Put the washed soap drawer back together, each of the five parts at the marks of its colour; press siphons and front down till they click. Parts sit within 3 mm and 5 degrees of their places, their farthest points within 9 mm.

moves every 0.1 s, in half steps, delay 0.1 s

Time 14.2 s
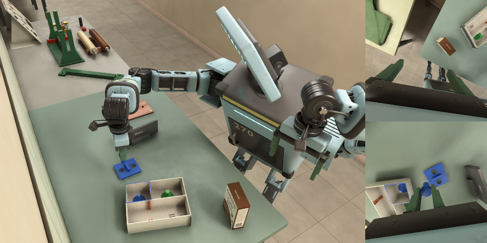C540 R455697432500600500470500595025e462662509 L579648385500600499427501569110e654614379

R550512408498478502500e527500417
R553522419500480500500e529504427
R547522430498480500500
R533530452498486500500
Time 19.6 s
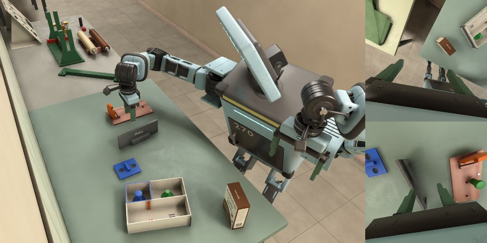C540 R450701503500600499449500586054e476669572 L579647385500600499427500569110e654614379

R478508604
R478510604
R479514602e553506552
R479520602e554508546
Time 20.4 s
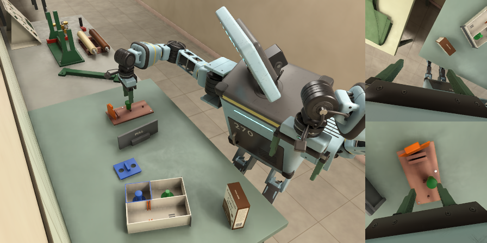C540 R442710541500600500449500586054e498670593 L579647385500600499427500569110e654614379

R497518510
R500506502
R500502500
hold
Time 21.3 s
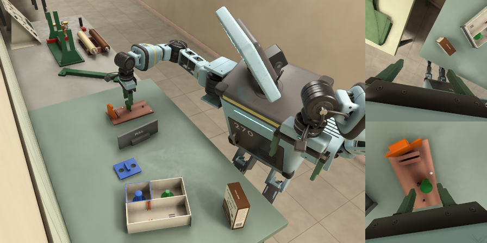C540 R441715543500600500450500586054e498670594 L579647385500600499427500569110e654614379

R500514500
R502504500
hold
R500500500500500500460
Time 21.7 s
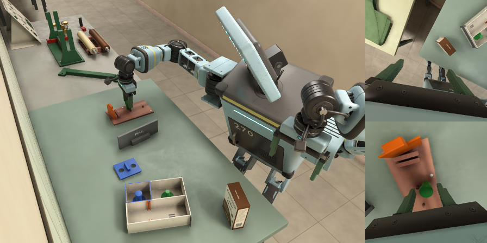C540 R441719543500600500450500586054e499670594 L579647385500600499427500569110e654614379

R500500500500500500460
R500500500500500500460
R500500500500500500468
hold
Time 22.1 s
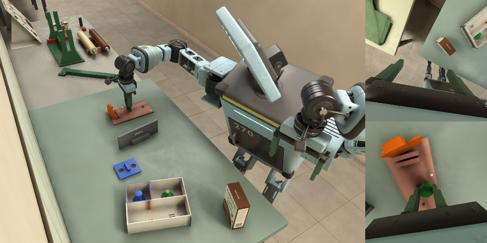C540 R441719543500600500450500586031e499670594 L579647385500600499427500569110e654614379

hold
R500480500
R501458496
R507444479498498500500
R516440460500496500500
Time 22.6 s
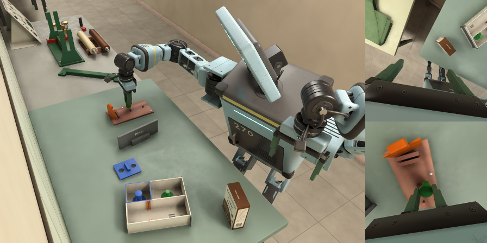C540 R441713542500600500449500586030e498670593 L579647385500600499427500569110e654614379

R526446435500494500500e463506474
R533456416500494500500
R536468406500494498500
R539476405500496498500
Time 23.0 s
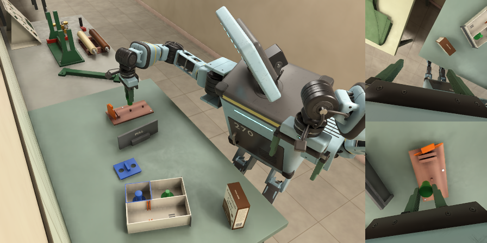C540 R446703530499600500446500584030e492670589 L579647385500600499427501569110e654614379

R541480403498496500500
R541484401498494500500
R541488401500494500500
R539490401500494500500
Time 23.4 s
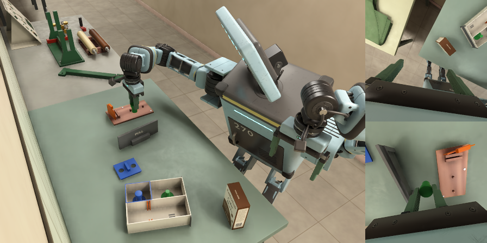C540 R455698509500600500443500582030e480669578 L579648385500600499427501569110e654614379

R539492401498494500500
R541494403498494498500e454488418
R541496401500494500500e457486411
R541496399500494500500e462484405
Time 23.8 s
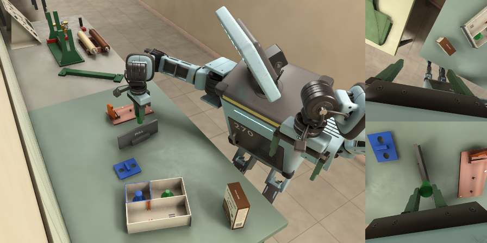C540 R464696488500600500440500580030e469667561 L579647385500600499427501569110e654614379

R541498401e468490402
R539498401498496500500
R539502403498494500500
R541502403498494500500e489490399
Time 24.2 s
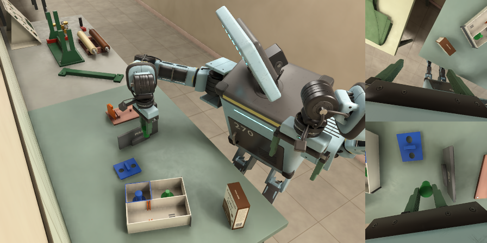C540 R472696467500600500437500577030e462665539 L579647385500600499427501569110e654614379

R541504401500494500500e496476402
R541504401500494500500e504470404
R539506401498494500500
R539512403498494500500
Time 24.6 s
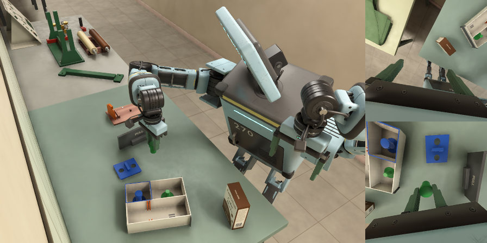C540 R481696446500600501433500575030e461660518 L579647385500600499427500569110e654614379

R541514403500494500500
R540514405500494502500
R535520414
R529524427498496500500
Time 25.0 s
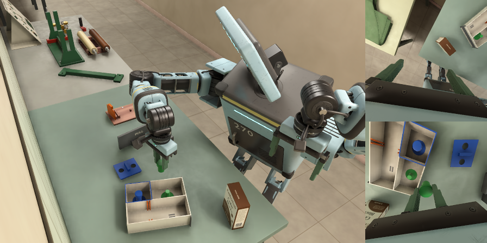C540 R490699425500600501430499572030e465660496 L579648385500600499427501569110e654614379

R520526450e518506458
R510526475
R503516492
hold
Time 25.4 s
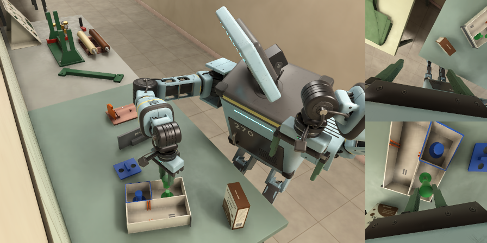C540 R495704413500600500429500570030e470662486 L579648385500600499427500569110e654614379

R500500500
hold
R500504500
R504516503
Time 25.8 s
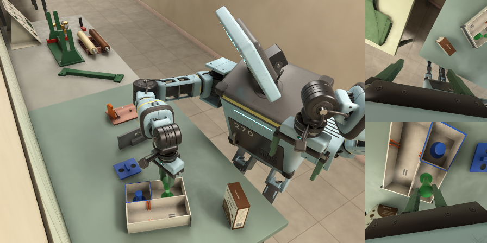C540 R495705413500600500429500570030e470662486 L579648385500600499427500569110e654614379

R506528503
R504530501502500502500
R500528500
R500528500500500500500
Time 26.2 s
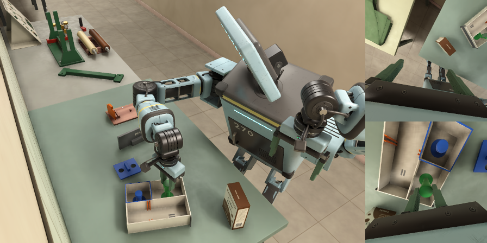C540 R495711413499600501429499570030e469665485 L579648385500600499427500569110e654614379

R500530500
R500532500
R500532500
R500520500
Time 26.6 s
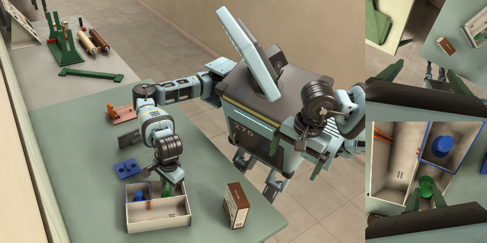C540 R495717414500600500429499570030e469668486 L579647385500600499427500569110e654614379

hold
R500504500
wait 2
R500512500
R500520500
R500528500
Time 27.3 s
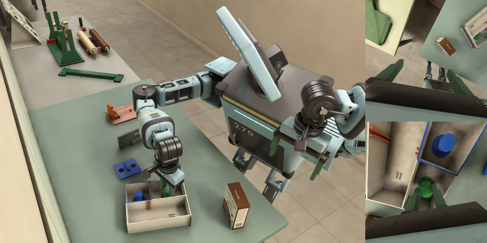C540 R495719413499600500429499570030e469670486 L579647385500600499427500569110e654614379

R500532500
R500532500
hold
hold
R500516500e500500500
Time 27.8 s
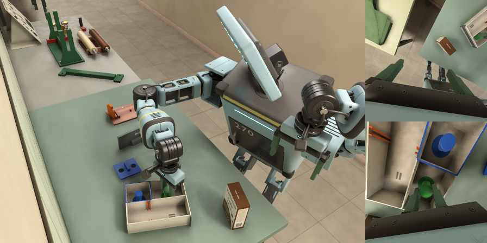C540 R495719414499600500429499570030e469670486 L579648385500600499427500569110e654614379

R500502500502498498510
R500498500
R500498500500500500500
hold
